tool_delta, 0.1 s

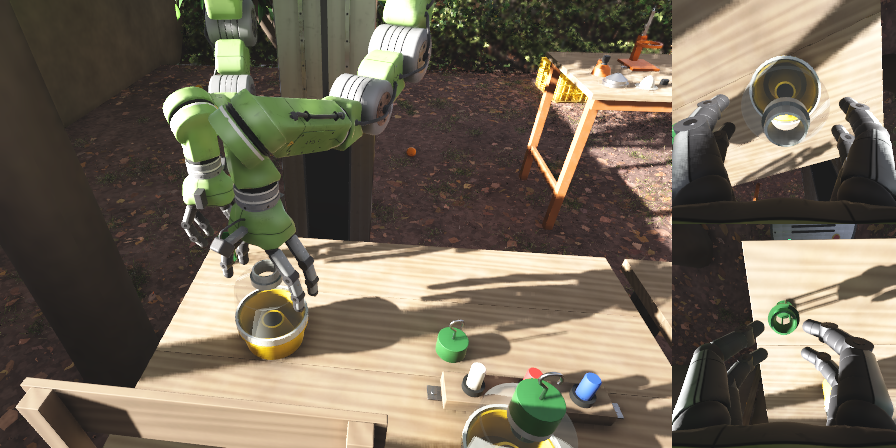R -235 517 648, 0 100 0, 100 0 -10, 42, tips 18 -29 147, 18 29 146, -18 29 146, -18 -29 146. L -108 460 468, 0 100 0, -85 0 52, 123, tips 19 70 147, 18 -69 147, -18 -69 147, -18 69 147. Base. Camera 1447, 0 60 80, 100 1 0

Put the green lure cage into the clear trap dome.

R500500513500500500483t500511500i500490500m500490500r500510500 L499497461500499499483t500490500i500511500m500511500r500490500 B500500500
